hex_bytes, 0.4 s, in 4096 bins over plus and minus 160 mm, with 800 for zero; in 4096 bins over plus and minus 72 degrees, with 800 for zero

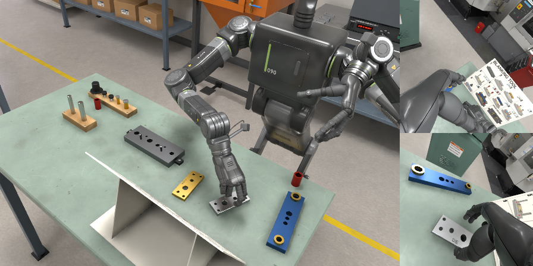R 132 764 650, -1 100 0, 49 1 -87, 63, tips 15 7 124, 24 86 125, 6 86 125, -10 40 66, -21 39 59. L 293 447 634, -88 47 -4, -25 -40 88, 96, tips 15 12 123, 21 -106 124, 4 -106 125, -13 -107 122, -28 -104 102. Base. Camera 816, 3 63 77, 100 -5 0

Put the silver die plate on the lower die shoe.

7F980D8B27F180B801577800800800800800800800800800800800800800800800800800800800800800000800800800800800800800800800800800800800800800800800800
